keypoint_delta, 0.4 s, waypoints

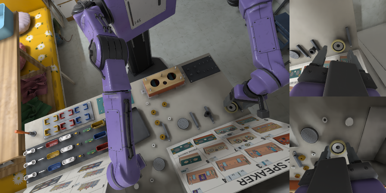R -108 648 -53, 0 100 0, -84 0 -54, 52. L 322 615 188, -2 100 -7, 99 0 -17, 67. Base. Camera 685, -10 93 36, 99 11 0

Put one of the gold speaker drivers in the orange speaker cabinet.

R506458521491500494507500505 L499499500502500502502501500 B500500501
